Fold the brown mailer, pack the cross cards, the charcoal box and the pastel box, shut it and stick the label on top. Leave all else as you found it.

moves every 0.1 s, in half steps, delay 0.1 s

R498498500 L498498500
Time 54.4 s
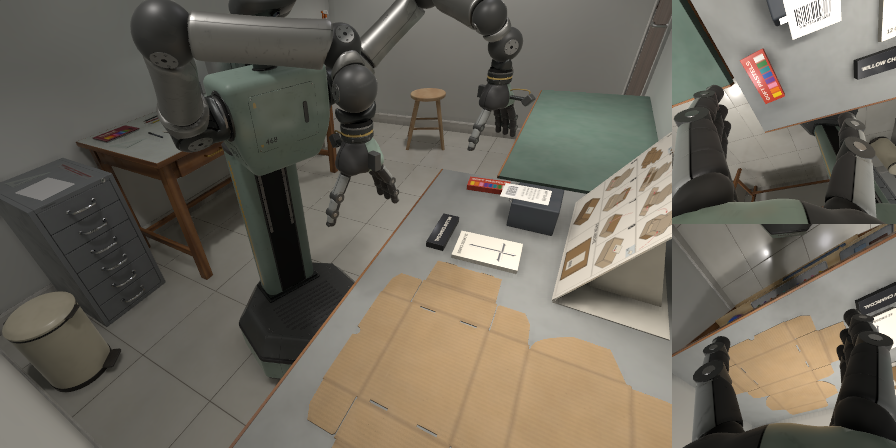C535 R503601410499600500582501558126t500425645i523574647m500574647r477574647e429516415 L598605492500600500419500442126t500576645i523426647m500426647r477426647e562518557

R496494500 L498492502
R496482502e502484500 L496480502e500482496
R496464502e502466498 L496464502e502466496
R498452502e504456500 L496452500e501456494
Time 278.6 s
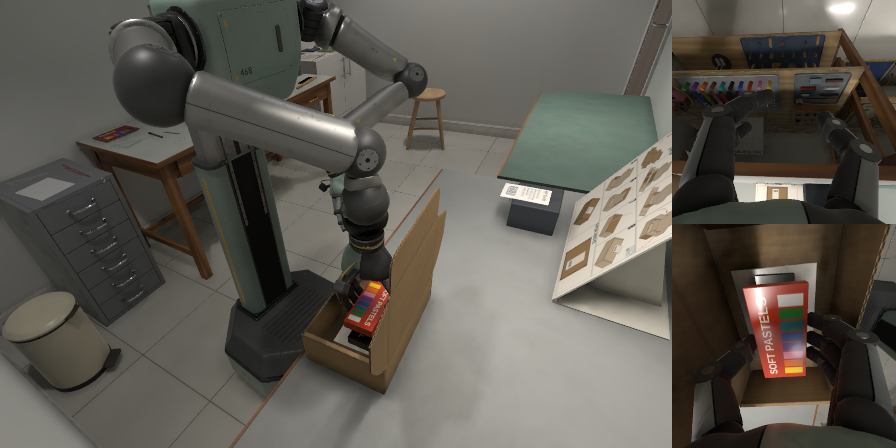C535 R504635373500600500413500549053t500461645i523532647m500532647r477532647e440526373 L502663491533591474562500579099t500549645i523481646m500431646r477453647e547573532

hold
hold
R498498502
hold
hold
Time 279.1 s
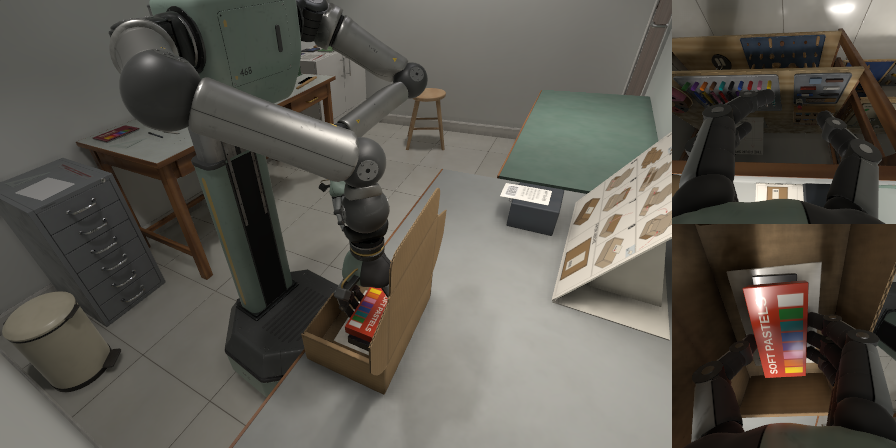C535 R504638373500600500413500549053t500461645i523532647m500532647r477532647e441528373 L502663491533591474562500579099t500549645i523481646m500431646r477453647e547573532

hold
R498496502
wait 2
R498498502
hold
Rt500507499i500496499m500496499r500496499 L502482484502508500500t500496500i500492500m500504500r500503500
Rt500501500i500499500m500499500r500499500 L511456455504520498500t500492500m500507500r500507500e506480466
R498482502t500499500i500501500m500501500r500501500 L520436434504528496500t500489500i500493500m500510500r500510500e519438426
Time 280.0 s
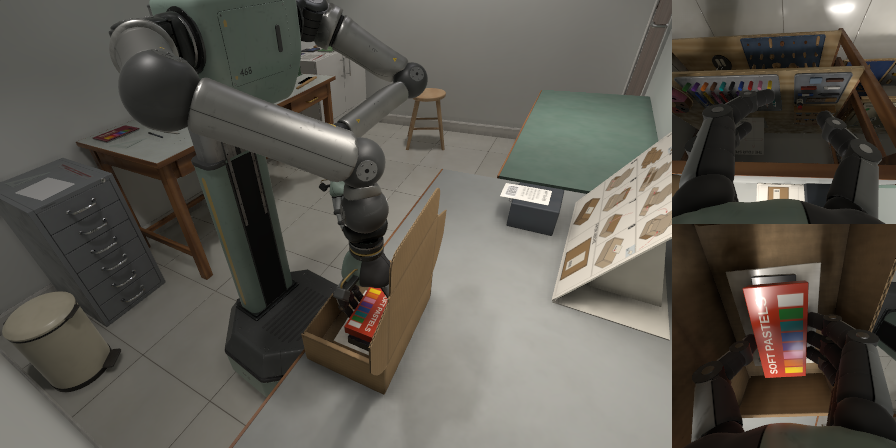C535 R504638373500600500413500549053t500461645i523532647m500532647r477532647e440528373 L502662490532591474564500577098t500548645i523479646m500432647r477453647e547573532

R496456502m500501500 L522430426505530494500t500488500m500510500r500511500e527400404
R489436505t500499500i500501500m500501500r500501500 L522428426507530495500t500488500m500511500r500511500e525378406
R479432512i500502500m500502500r500502500 L520428430508530497500t500490500m500511500r500511500e520380434
R470434513t500495500i500505500m500505500r500505500 L518430430508532497500t500495500m500511500r500505500e518402468
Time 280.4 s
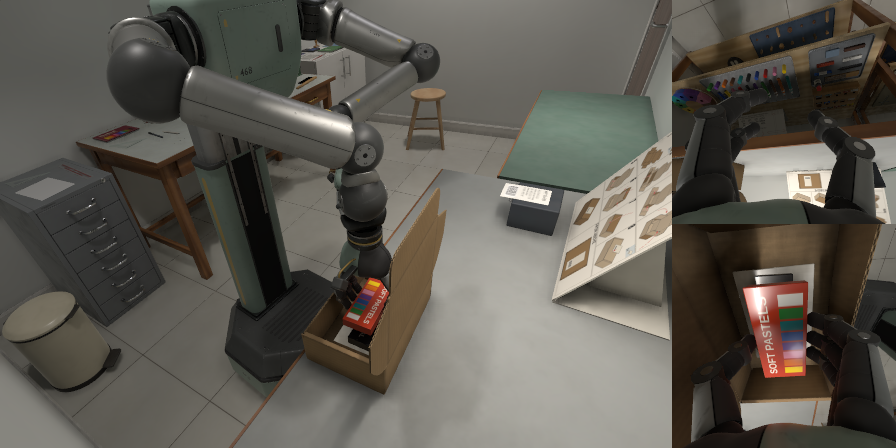C535 R503631374500600500413500549056t500459645i523533647m500534647r477534647e438523372 L507648474529591471579495561073t500536645i523473647m500445647r477465647e552555514

R469434507502500498500t500492500i500511500m500511500r500511500 L518430430506532497500t500496500m500511500r500504500e513422489
R470434482502500496500t500493500i500510500r500510500 L520430430504530498500m500512500
R467432452503500492500t500496500 L522430426504530498500m500512500
R469434432505500489500t500499500 L522432428506530497500m500512500
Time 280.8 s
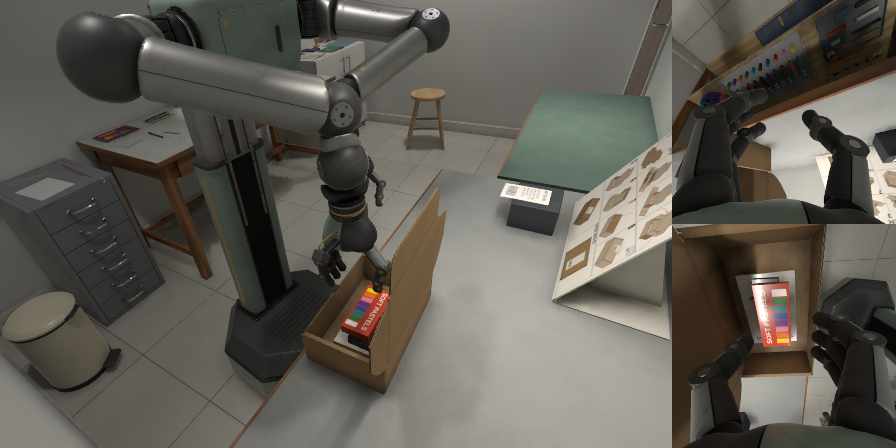C535 R497616373502600500413502549071t500453645i523542647m500542647r477542647e428515368 L511632458524592469591490541054t500530645i523473647m500458647r477471647e555536509

R471436422506500487500t500501500 L520430428506532497500t500498500m500499500r500501500
R471438422506498487500 L520430428506532497500t500494499i500502500m500499500r500503500
R470438424505498489500 L522432430504530496500t500500499i500499500m500506500r500501500
R475438423503500488500 L522432430504530496500t500501500i500499500m500508500e491452487
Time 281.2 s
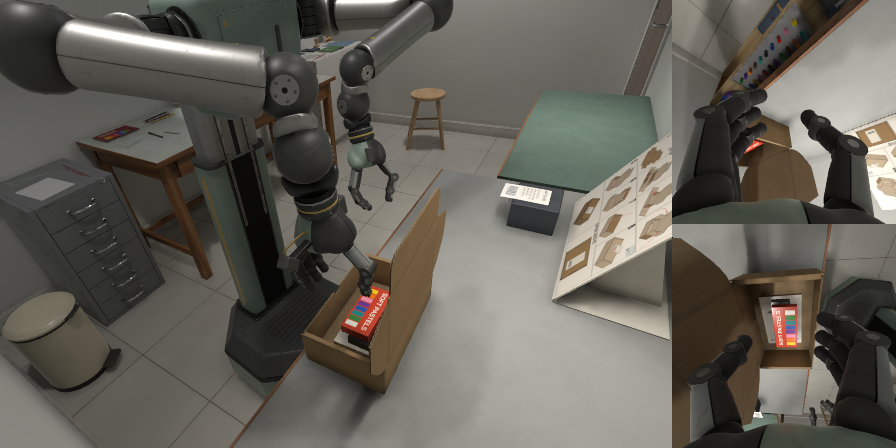C535 R491603357512599505413508549074t500453645i523545647m500544647r477545647e412511366 L516618442519593469597486518046t500528645i523473647m500464647r477473647e555524508

R483438422504500486500e476482501 L522432430504530496500i500499500r500499500e488452485
R505450424504498486500e510484503 L522428428506532499500e484456480
R538470434503498490500e558492507 L520430430506532499500e481460476
R565488443503500494500e591498512 L528434429504532496500
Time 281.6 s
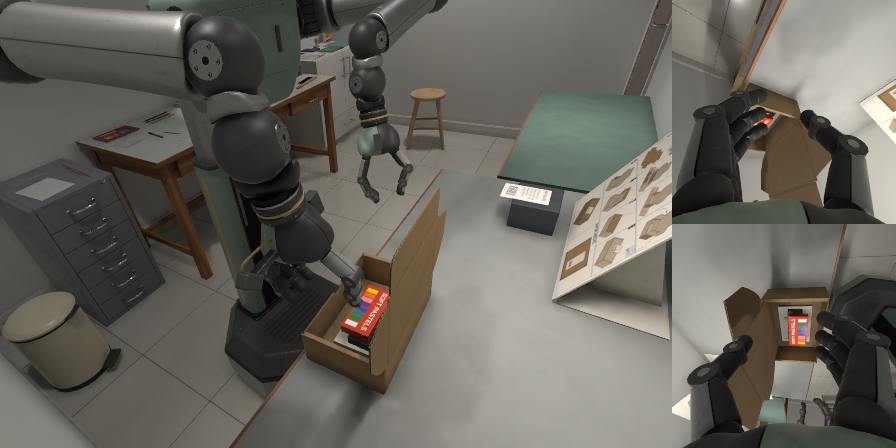C535 R488591340521597508414515548073t500453645i523545647m500544647r477545647e406507366 L520603426513594470599484494039t500529645i523472647m500472647r477473647e552514505

R580500453500500496500 L536440428504532496500
R564502469498500496500 L548452433504532496500
R530498487 L559470440504530496500
R502496498 L570486450504528496500
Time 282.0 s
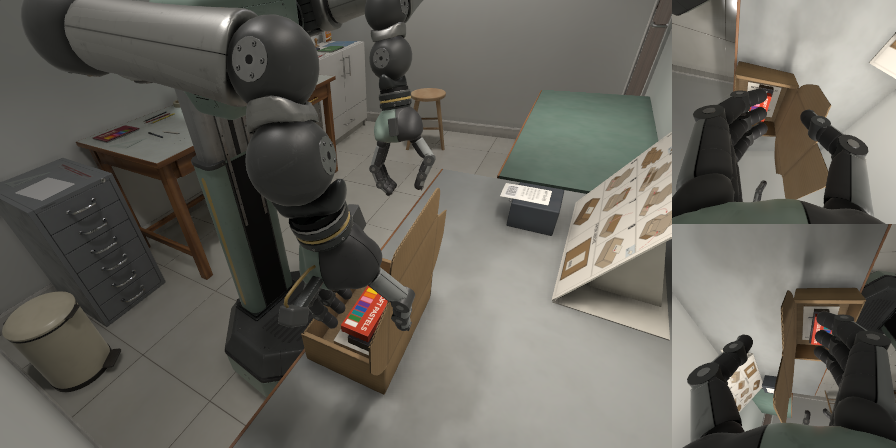C535 R503590329525596510414517548073t500453645i523545647m500544647r477545647e426508369 L528590410508595471594483470039t500529645i523472647m500472647r477473647e547507499

L574496454504526496500
L562500467502520496500
L532500487500510498500
hold
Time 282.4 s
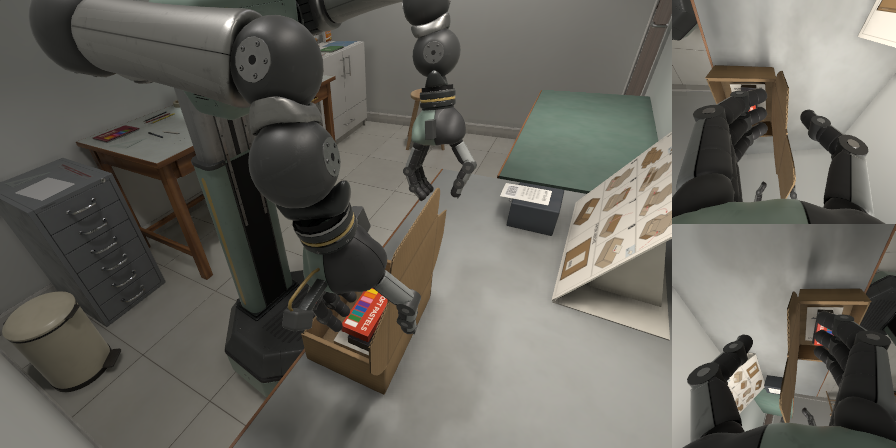C535 R503590328526596509414518548073t500453645i523545647m500544647r477545647e427508369 L543589400505596474586483452039t500529645i523472647m500472647r477473647e543506492

L499498506
hold
hold
hold
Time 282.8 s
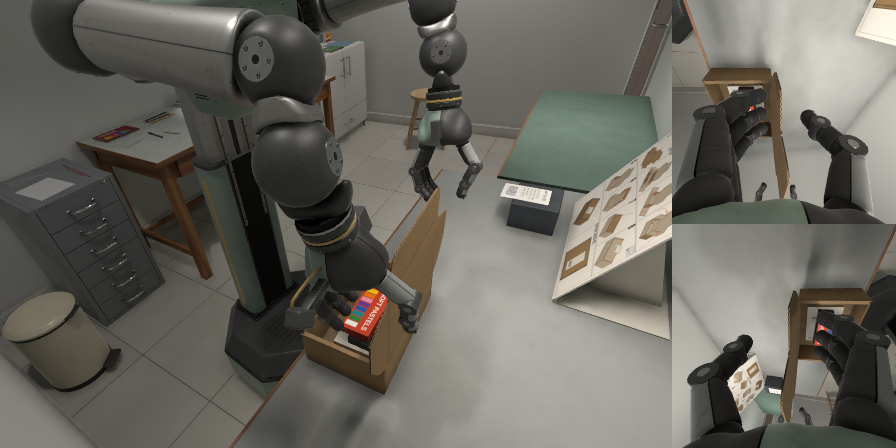C535 R503590328526596509414518548073t500453645i523545647m500544647r477545647e427508369 L544589400505596474586482451039t500529645i523472647m500472647r477473647e543506492

L500500502
R499498506 L502500502
hold
hold
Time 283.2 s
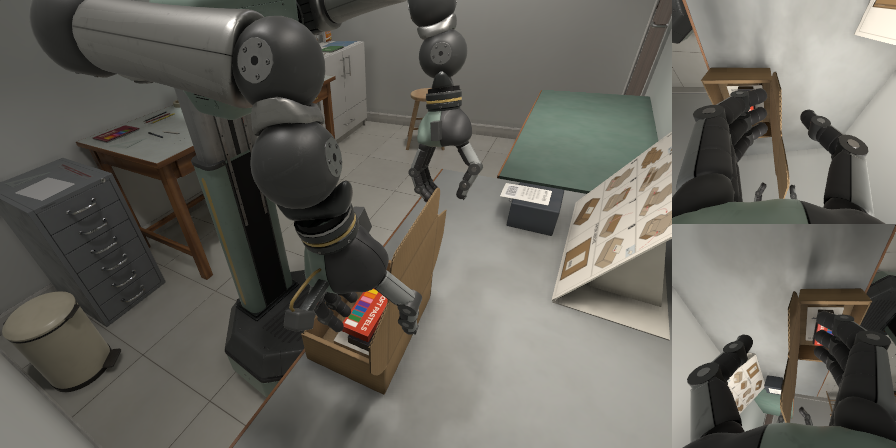C535 R503590328525596509414518548073t500453645i523545647m500544647r477545647e426508369 L544589399505596474586482451039t500529645i523472647m500472647r477473647e543506492

hold
R499514506t500503500i500497500m500497500r500497500 L494514497t500497500i500503500m500504500r500504500
R499532510t500507500i500493500m500493500r500493500 L491530491t500495500i500505500m500505500r500505500
R499538510500502500500t500510500i500490500m500490500r500490500 L489538489500502500500i500505500m500505500r500505500
